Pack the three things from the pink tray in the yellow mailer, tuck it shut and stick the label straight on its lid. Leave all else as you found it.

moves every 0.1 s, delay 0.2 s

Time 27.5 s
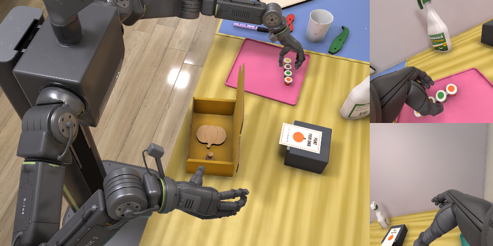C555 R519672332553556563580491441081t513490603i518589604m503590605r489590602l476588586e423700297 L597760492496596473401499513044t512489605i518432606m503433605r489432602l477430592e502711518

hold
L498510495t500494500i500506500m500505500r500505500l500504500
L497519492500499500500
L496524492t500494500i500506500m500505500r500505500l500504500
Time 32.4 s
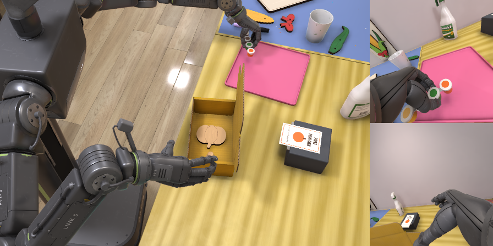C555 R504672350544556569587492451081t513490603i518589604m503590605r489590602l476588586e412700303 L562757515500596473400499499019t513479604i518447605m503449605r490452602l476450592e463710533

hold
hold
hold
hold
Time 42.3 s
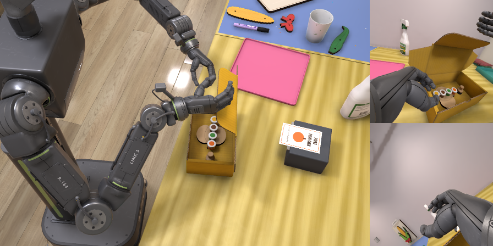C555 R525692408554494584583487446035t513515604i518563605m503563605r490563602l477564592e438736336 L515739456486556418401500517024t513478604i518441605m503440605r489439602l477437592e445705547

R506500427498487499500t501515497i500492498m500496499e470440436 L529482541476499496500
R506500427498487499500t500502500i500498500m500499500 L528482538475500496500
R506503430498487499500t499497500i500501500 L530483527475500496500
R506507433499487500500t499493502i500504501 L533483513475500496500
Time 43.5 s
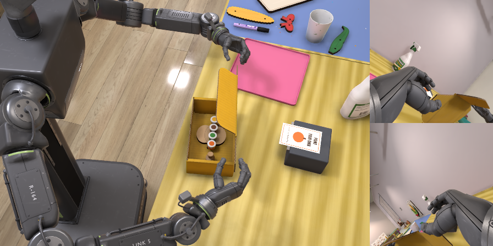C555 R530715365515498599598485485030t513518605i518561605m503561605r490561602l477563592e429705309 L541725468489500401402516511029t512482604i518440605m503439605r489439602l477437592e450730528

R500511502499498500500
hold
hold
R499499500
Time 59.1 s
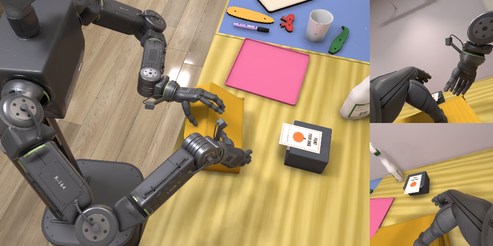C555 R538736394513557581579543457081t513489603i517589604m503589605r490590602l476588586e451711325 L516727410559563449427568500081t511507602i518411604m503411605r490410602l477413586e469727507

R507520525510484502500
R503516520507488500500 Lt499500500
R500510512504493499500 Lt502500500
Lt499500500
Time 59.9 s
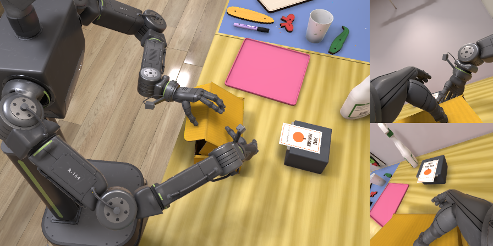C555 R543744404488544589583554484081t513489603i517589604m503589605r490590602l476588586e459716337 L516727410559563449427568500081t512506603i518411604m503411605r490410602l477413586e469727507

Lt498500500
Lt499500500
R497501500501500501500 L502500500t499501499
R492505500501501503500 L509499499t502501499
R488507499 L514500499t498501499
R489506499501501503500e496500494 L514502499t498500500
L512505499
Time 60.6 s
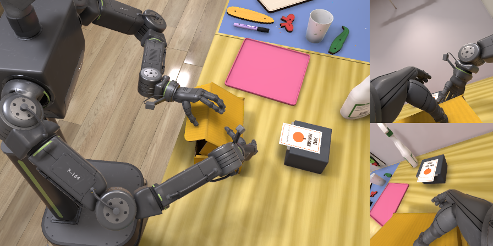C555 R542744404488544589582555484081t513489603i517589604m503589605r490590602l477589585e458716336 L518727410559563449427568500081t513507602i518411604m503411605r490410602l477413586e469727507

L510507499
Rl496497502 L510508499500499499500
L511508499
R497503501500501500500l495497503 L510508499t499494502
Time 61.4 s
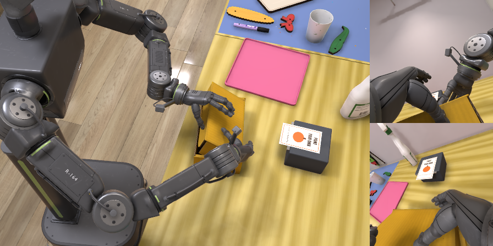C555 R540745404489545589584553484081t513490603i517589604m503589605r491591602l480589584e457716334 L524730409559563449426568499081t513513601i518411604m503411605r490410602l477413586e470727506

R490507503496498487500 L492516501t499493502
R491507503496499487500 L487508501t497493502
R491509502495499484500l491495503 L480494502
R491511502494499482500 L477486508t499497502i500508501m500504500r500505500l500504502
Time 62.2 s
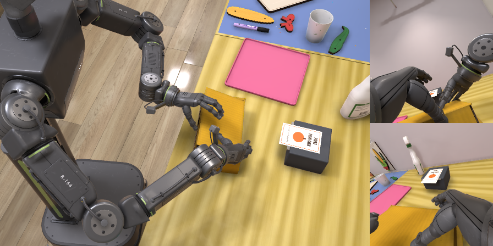C555 R537748404501557582596521484081t517487602i517589604m503589605r490590602l475586587e450720330 L516732412559563450427569499079t512509603i518419605m503415605r490416602l477418589e466730509

R496495502497498489500t492505501l496498500 L511500561502520506500i500512500m500512500r500512500l500511500
R494487501497497491500t492505501 L512501563503521505500i500511500m500512500r500512500l500510500
R487485499497496491500t492505501 L512500564503520503500i500505500m500511500r500505500l500505500e469446556
R480488498496495491500l503500500 L512500561503518499500i500504500m500505500r500505500l500504500e471453543
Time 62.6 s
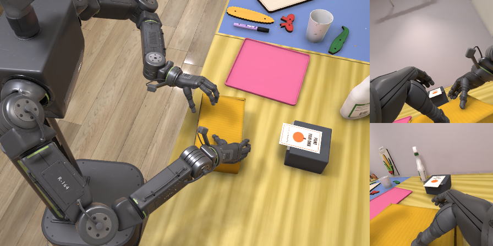C555 R536749405511561578599501486081t515489603i517589604m503589605r490590602l471585587e447722329 L517731430548566442426566513063t513511603i518437605m503433605r490434602l477435592e458715534

R475494497496495492500t501499500l505501500 L513501555503515496500t500498501i500501500m500500499r500504500
R477500498497496493500t504497500l505501500 L516503543504513493500t500493502i500504499m500500499
R483506499498497493500l504501500 L520505528505510491500t500496501i500501500m500503500
R491510499498499494500t503498500 L525506512505506489500t500493501
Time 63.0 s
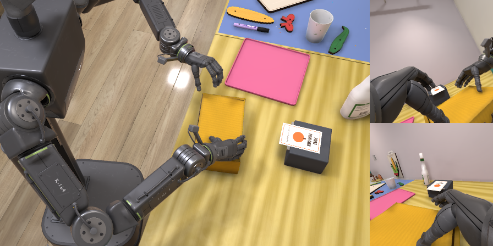C555 R530746404513564576599492490081t509492604i517589604m503589605r490590602l474586587e442722325 L522731448538567436431567529057t513510603i518442605m503439605r490441602l477440592e449704546

R495513500499499494500l501502499 L531506495504502487500t500490500
R498512500499500495500t499498499 L535505480502499485500t500489500
R498509500 L538505466501496485500t500490500
Rt497498499 L539504457500493486500t500490500
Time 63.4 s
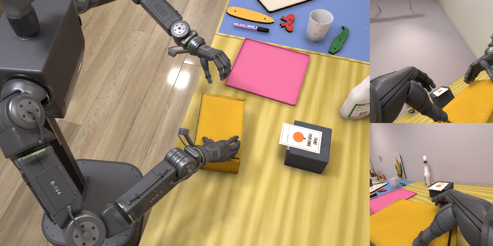C555 R527749404516564575599485492081t515491604i517589604m503589605r490590602l477587586e439725325 L530733452541565436442573537044t513499605i518442605m504443605r490442602l477440592e450713541

Rt496498499 L540504451499491488500t500489500
Rt495498499 L541503449498489491500t499488500e536523444
Rr499499501 L542503448497487493500t500495499i500502499m500501500
Rt495498499 L542503448496486496500t500497500i499500500m500499500
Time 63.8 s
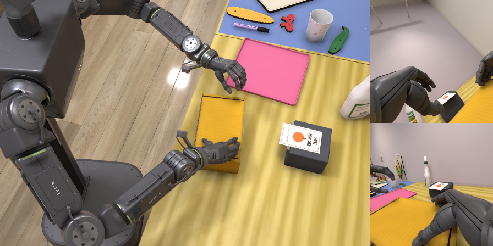C555 R527750404517564575598483492081t515490603i517589604m503589605r490591602l477588586e438726326 L542734441553559439450580534033t513488605i518442605m504443605r490442602l477440592e457722530

Rt495498499r498498501 L541503448495484498500t500497500i500499500m500499500
L536502453495486500500
Rt495499499 L524501467497490500500
hold
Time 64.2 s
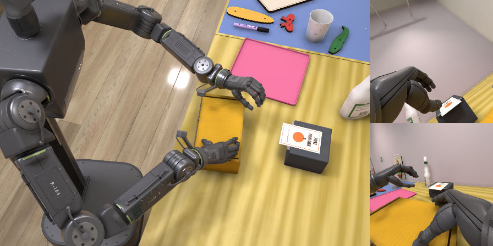C555 R527750404518564575598482492081t514489603i517589604m503589605r490591602l477588585e438726326 L558736424565553445450584522026t513481605i518442605m503442605r490442602l477440592e469728506

L503498493499497500500
hold
Rt496501500r497498500
Rt496501500 L500500500
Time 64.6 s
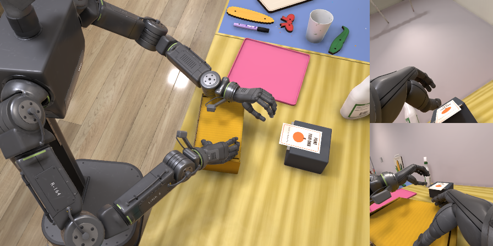C555 R527750404517564575598482492081t513488603i517589604m503589605r490591602l477588585e438726326 L562736418568552449449584516025t513479605i518442605m503442605r490442602l477440592e471729500

L507512498504497504500
Rr498497501 L516527496508494510500
Rt496501500r498497501 L524539493512491514500
L528543492513490516500
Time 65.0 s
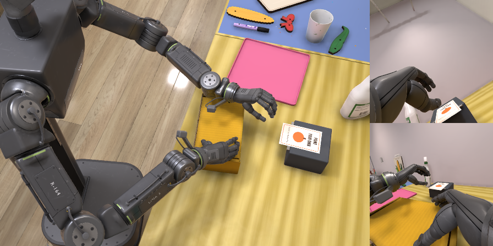C555 R527750404517564575598482492081t512489603i517589604m503589605r490591602l477588586e438726326 L563737417568553449448584516025t513479605i518442605m503442605r490442602l477440592e471728499

L530536492511492513500
Rt496502500r498497501 L530524492
L527512492504497504500
Rr498496501 L523504493t500497500i500501500m500502500r500501500l500501500
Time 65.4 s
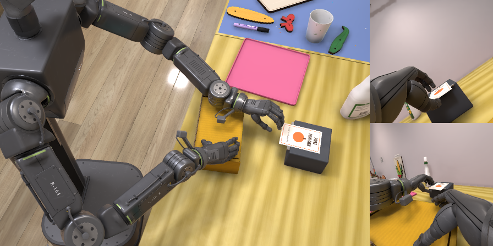C555 R527750404517564575598482492081t512488603i517589604m503589605r490591602l477588586e438726326 L571750415563568463434572521025t513479605i518442605m503442605r490442602l477440592e477723490

L515500495t500494500i500505500m500505500r500505500l500505500
Rt497503501 L507498498
Rt497504501 L500496500t500494500i500505500m500505500r500505500l500505500
L496494502t500495500i500505500m500505500r500505500l500505500
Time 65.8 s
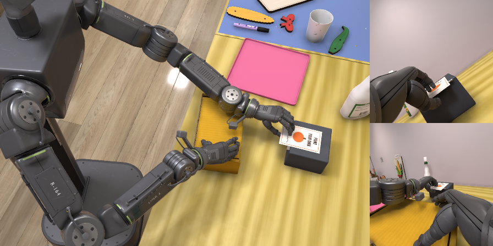C555 R527750404517564575598482492081t512488603i517589604m503589605r490590602l477588586e438726326 L580753413562571467431569521018t513476605i518445605m503445605r490445602l477443592e480720478

Rt497504501r497496502 L495493502t500495500i500505500m500505500r500505500l500505500
Rt497504501 Lt500495500i500505500m500505500r500505500l500505500
Rt497504501 L497496502t500495500i500505500m500505500r500505500l500505500
L498498501t500494500i500505500m500501500r500505500l500505500
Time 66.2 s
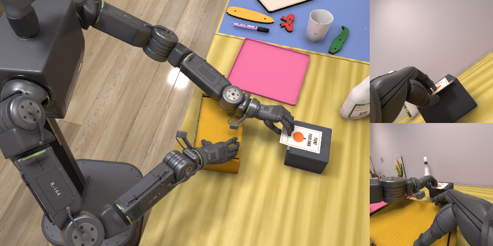C555 R527750404517564575598482492081t512490603i517589604m503589605r490590602l477588586e438726325 L579752413562571467431569521006t513470605i518451605m504451605r490451602l477449592e480719480

Lt500495499i500505500m500502499r499500500l500505500
Lt500492497i499503498m500503498r500502499l500504500
Lt501487495i499506497m500505498r500504498
Lt502484493i499509495m500506497
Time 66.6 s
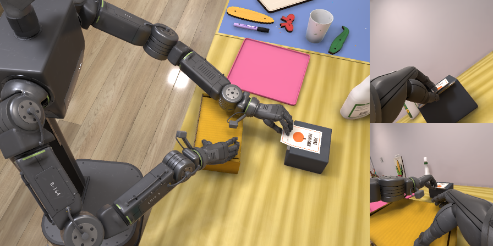C555 R527750404517564575598482493081t512491604i517589604m503589605r489590602l477588586e438726325 L579751413562571467431570521002t513467606i518453607m503452606r489453603l476455592e480719480

Rr498496501 L499498501t502487494
L500492501m501507497
Rt498502500 L501483501499500499500t501489495r501505498
Rr497497500 L500472501498500494500t501489496l500501500
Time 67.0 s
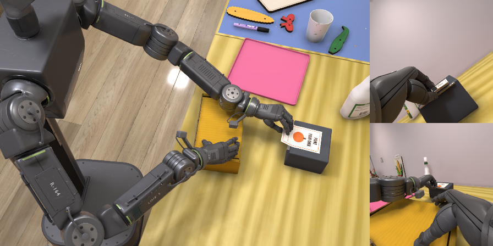C555 R527750404517564575598482492081t512491604i517589604m503589605r490590603l477588586e438726325 L579751413562571467432570521000t513464604i518454605m503452606r489453603l476457592e480719480

L495464502496500489500m500505498r501503499
L485458505495500485500
L472457509495500483500m500504498r500499501
L458459515495500484500
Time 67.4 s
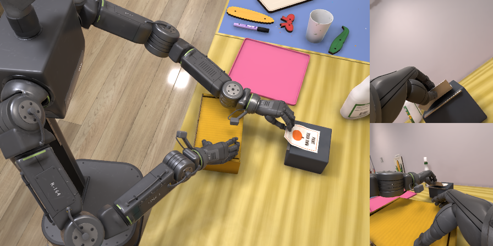C555 R527750404517564575598482493081t513491603i517589604m503589605r490590602l477588586e438725325 L579744413565568466435573520000t513463603i518454605m504454605r490458601l476457592e481718483

Rt498503500 L446465520496499485500
R500503501 L438476524497497488500
L434486527498496491500
L432493529499495494500
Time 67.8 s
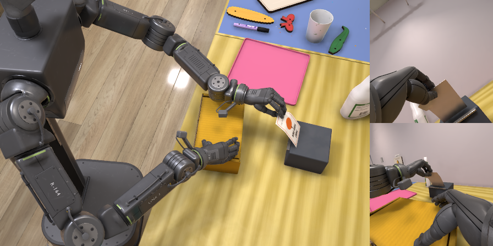C555 R527750404517564575598482493081t513491603i517589604m503589605r489590602l477588586e438725325 L566730417577553463449585516000t513463603i518454605m504454605r490457602l476458592e474724500

Rt498501499r497497502 L431497530500495495500
L431499531500494495500
Rt497502500 L433501528500494495500
Rr497497501 L438502518500495496500
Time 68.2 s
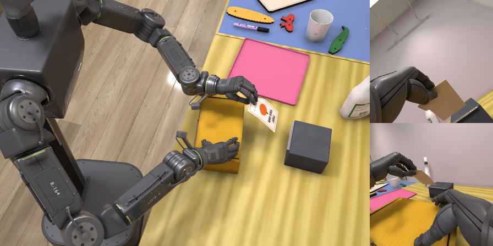C555 R527750404517564575598482493081t513492603i517589604m503589605r490590602l477588586e438725325 L548727425582547466454588513000t513463603i518454605m504454605r490457602l476458592e467728511

R500504501 L448504501500496497500
Rt498502500 L462506477
L475507463
L487505469
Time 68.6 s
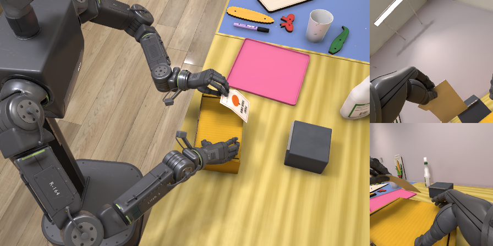C555 R527750404518564575598482492081t513493603i517589604m503589605r490590603l477588586e438726326 L528728432585543471458590510000t513463603i518454605m504454605r490457602l476458592e457732519

L494503482
hold
hold
Rr496497500
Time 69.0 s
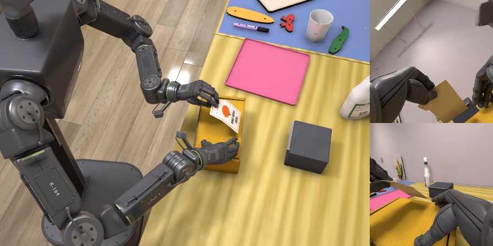C555 R527750404518564575598482492081t514493603i517589604m503589605r490590602l477588586e438726326 L522729423586543473458590510000t513463603i518454605m504454605r490457602l476458592e456737511

Lt501491497i499509497r500501500
hold
Rr495497501
L501500501
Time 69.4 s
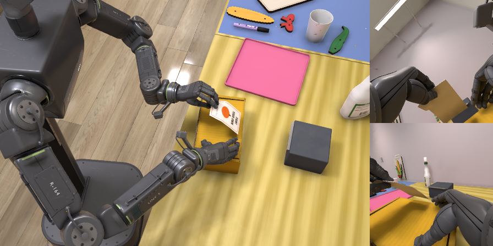C555 R527750404518564575598482493081t514493603i517589604m503589605r490590602l477588586e438725326 L522729422586543472458590510000t513463604i517454605m504454605r490457602l476458592e456737511

R500503501
hold
hold
hold
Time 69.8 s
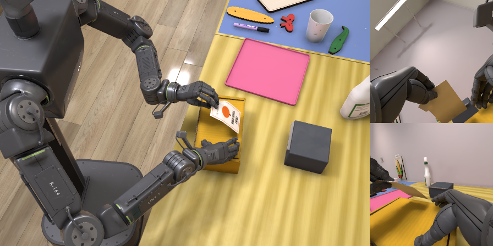C555 R527750404518564575598482493081t513493603i517589604m503589605r490590602l477588586e438725326 L522729422586543472458590510000t513463604i517454605m504454605r490457602l476458592e456737511

Rr495497502
hold
hold
Rt497501500
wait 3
Rr495498500
hold
Lt501492497i500510496r500501500
hold
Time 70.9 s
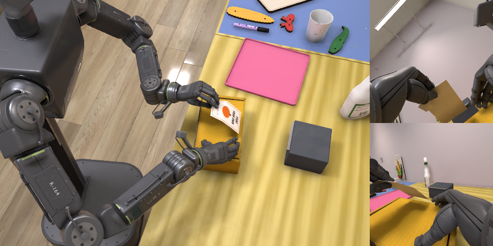C555 R527750404518564575598481492081t513493603i517589604m503589605r490590602l477588586e438726326 L522729423586543472458590510000t513463604i517454605m504454605r490457602l476458592e456737511

hold
hold
hold
hold
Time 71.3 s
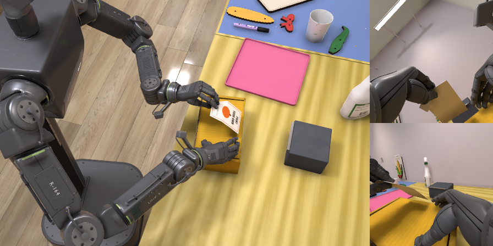C555 R527750404518564575598482493081t513494603i517589604m503589605r489590602l477588586e438726326 L522729423586543472458590510000t513463604i518455605m504454605r490458602l476458592e456737511

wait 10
Rr495497501
hold
hold
hold
hold
hold
hold
hold
Rr496497502
hold
hold
hold
hold
Rr495498500
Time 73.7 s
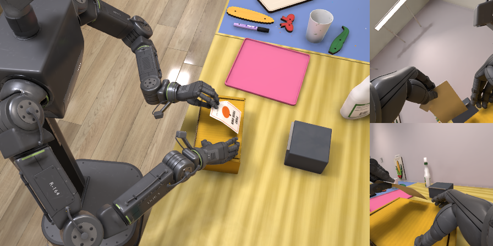C555 R527750404518564574598481492081t513494603i517589604m503589605r490590603l477588586e438726326 L522729423586543472458590510000t513463604i518455605m504454605r490458602l476458592e456737511

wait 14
Rr496498500
hold
hold
hold
hold
Li498510495r500501499
Rr496497501
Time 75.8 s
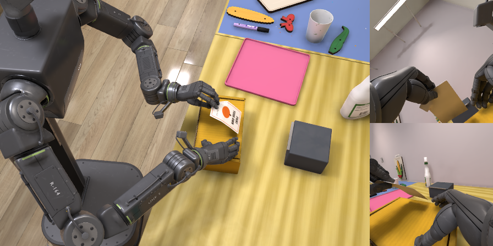C555 R527750404517564575598482493081t513494603i517589604m503589605r489590602l477588586e438725326 L522729423586543472458590510000t513463604i518455605m504454605r490458602l476458592e456737511

hold
hold
Rr496497502
hold
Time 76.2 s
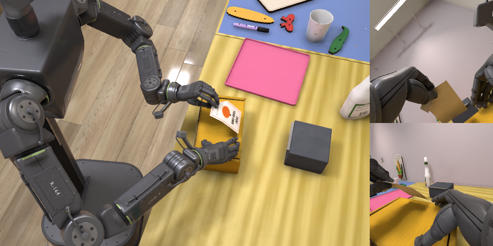C555 R527750404517564575598482493081t513494603i517589604m503589605r489590602l477588586e439725326 L522729423586543472458590510000t512463604i516455605m504454605r490459601l476458592e456737511

hold
hold
hold
hold
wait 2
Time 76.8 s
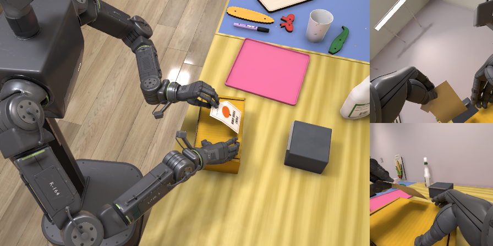C555 R527750404518564575598481492081t513494603i517589604m503589605r490590603l477588586e438726326 L522729423586543472458590510000t512463604i516455605m504454605r490459601l476458592e456737511

Rr496497500
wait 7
Rr496497502
hold
hold
hold
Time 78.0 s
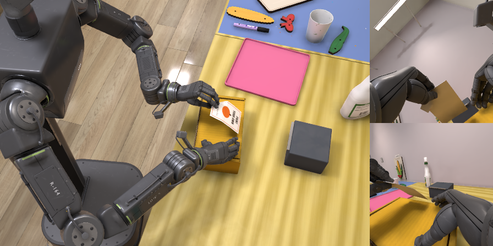C555 R527750404518564575598482492081t513494603i517589604m503589605r490590602l477588586e438726326 L522729423586543472458590510000t512463604i516455605m504454605r490459601l476458592e456737511

hold
hold
hold
Rr496497500
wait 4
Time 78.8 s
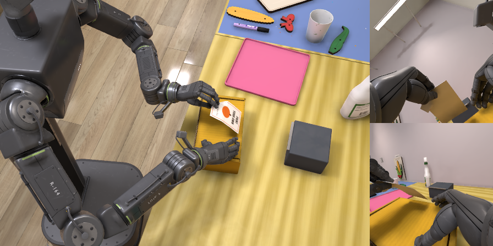C555 R527750404518564575598482493081t513494603i517589604m503589605r489590602l477588586e438726326 L522729423586543472458590510000t512463604i516455605m504454605r490459601l476458592e456737511

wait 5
Rr496497502
hold
Li501509496r500499500
hold
hold
Li499508496
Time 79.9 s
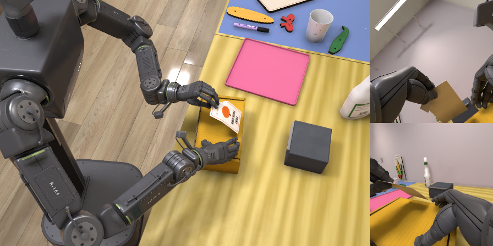C555 R527750404518564575598481492081t513494603i517589604m503589605r490590603l477588586e438726326 L522729423586543472458590510000t513463604i518455605m504454605r490459601l476458592e456737511

hold
Rr496497500
hold
hold
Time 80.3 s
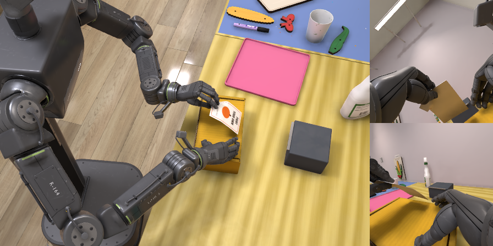C555 R527750404518564575598481492081t513494603i517589604m503589605r490590603l477588586e438726326 L522729423586543472458590510000t513463604i518455605m504454605r490458601l476458592e456737511

hold
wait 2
L500504499497498499500
L501508497494496498500
L501513497494496498500
